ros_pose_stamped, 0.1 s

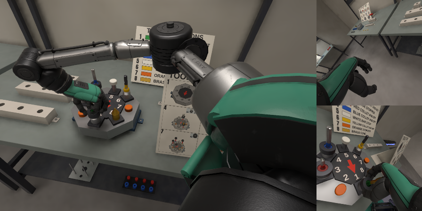R 496 -248 125, 1 1 -100, -46 -89 -1, 34, tips 16 21 124, 23 70 125, 7 71 125, -10 43 56, -22 41 51. L 455 406 292, -1 1 -100, -100 -1 1, 43, tips 15 -17 125, 24 -76 125, 6 -76 125, -10 -41 66, -22 -39 59. Base. Head -51 38. Camera 96 -67 511, 43 -61 -66, -78 -63 8
right_pose: {position: {x: 0.4958, y: -0.2482, z: 0.1251}, orientation: {x: -0.972, y: 0.235, z: -0.004, w: 0.005}}
right_gripper: {position: 0.0341}
right_thumb: {thumb_x: 0.0158, thumb_y: 0.0211, thumb_z: 0.1241}
right_index: {index_x: 0.0235, index_y: 0.0698, index_z: 0.1250}
right_middle: {middle_x: 0.0066, middle_y: 0.0707, middle_z: 0.1255}
right_ring: {ring_x: -0.0097, ring_y: 0.0434, ring_z: 0.0556}
right_little: {little_x: -0.0219, little_y: 0.0415, little_z: 0.0510}
left_pose: {position: {x: 0.4546, y: 0.4060, z: 0.2916}, orientation: {x: -0.711, y: 0.703, z: 0.008, w: 0.000}}
left_gripper: {position: 0.0433}
left_thumb: {thumb_x: 0.0153, thumb_y: -0.0174, thumb_z: 0.1245}
left_index: {index_x: 0.0237, index_y: -0.0758, index_z: 0.1254}
left_middle: {middle_x: 0.0064, middle_y: -0.0757, middle_z: 0.1254}
left_ring: {ring_x: -0.0101, ring_y: -0.0406, ring_z: 0.0663}
left_little: {little_x: -0.0215, little_y: -0.0385, little_z: 0.0595}
base: {forward: 0.0000, left: 0.0000, turn_left: 0.000}
head: {pan: -0.894, tilt: 0.664}

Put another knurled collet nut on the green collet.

right_pose: {position: {x: 0.4966, y: -0.2474, z: 0.1247}, orientation: {x: -0.974, y: 0.226, z: 0.000, w: 0.007}}
right_gripper: {position: 0.0193}
right_thumb: {thumb_x: 0.0178, thumb_y: 0.0361, thumb_z: 0.1211}
right_index: {index_x: 0.0225, index_y: 0.0628, index_z: 0.1239}
right_middle: {middle_x: 0.0057, middle_y: 0.0627, middle_z: 0.1235}
right_ring: {ring_x: -0.0098, ring_y: 0.0436, ring_z: 0.0554}
right_little: {little_x: -0.0214, little_y: 0.0412, little_z: 0.0517}
left_pose: {position: {x: 0.4550, y: 0.4063, z: 0.2914}, orientation: {x: -0.711, y: 0.703, z: 0.008, w: 0.000}}
left_middle: {middle_x: 0.0063, middle_y: -0.0761, middle_z: 0.1252}
left_ring: {ring_x: -0.0102, ring_y: -0.0407, ring_z: 0.0661}
left_little: {little_x: -0.0210, little_y: -0.0386, little_z: 0.0592}
base: {forward: -0.0001, left: 0.0000, turn_left: 0.000}
